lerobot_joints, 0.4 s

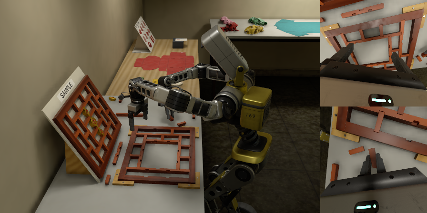R joints 85 12 -85 83 -76 87 -72, 400 42 57, -28 21 -94, 60 80 0, 15. L joints -27 125 30 101 120 -82 26, 413 351 179, 0 0 -100, 0 -100 0, 110. Torso joints 351. Base. Camera -379 1510 1028, 44 -76 -48, -87 -49 -2
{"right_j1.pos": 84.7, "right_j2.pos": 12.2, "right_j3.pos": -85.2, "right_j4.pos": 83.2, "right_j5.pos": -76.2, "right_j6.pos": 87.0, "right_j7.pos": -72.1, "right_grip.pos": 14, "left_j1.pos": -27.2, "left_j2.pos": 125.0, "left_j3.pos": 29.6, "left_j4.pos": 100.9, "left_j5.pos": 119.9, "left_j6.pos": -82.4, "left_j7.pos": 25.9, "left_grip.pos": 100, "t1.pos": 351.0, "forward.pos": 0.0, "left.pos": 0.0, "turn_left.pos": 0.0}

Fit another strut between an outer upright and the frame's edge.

{"right_j1.pos": 85.6, "right_j2.pos": 1.0, "right_j3.pos": -86.0, "right_j4.pos": 71.5, "right_j5.pos": -78.4, "right_j6.pos": 80.7, "right_j7.pos": -56.8, "right_grip.pos": 0, "left_j1.pos": -27.1, "left_j2.pos": 125.1, "left_j3.pos": 29.7, "left_j4.pos": 100.8, "left_j5.pos": 120.0, "left_j6.pos": -82.5, "left_j7.pos": 25.9, "left_grip.pos": 100, "t1.pos": 350.1, "forward.pos": 0.0, "left.pos": 0.0, "turn_left.pos": 0.0}
